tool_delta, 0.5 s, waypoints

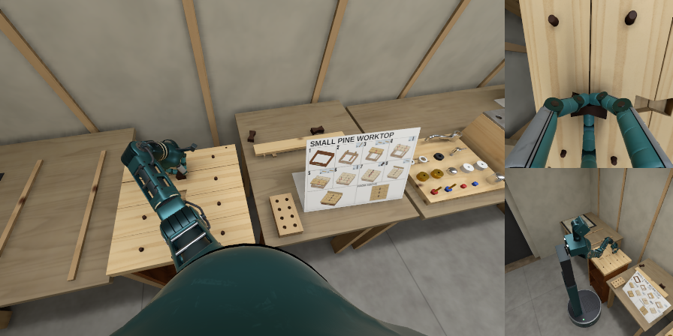R -271 680 474, 14 98 15, -30 18 -94, 11, tips 0 -7 151, 6 4 152, -23 14 152. Base. Camera 798, 0 82 58, 100 0 0

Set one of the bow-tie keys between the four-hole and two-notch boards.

R501499503495493501489t500506497i491495494m511494496 B500500500
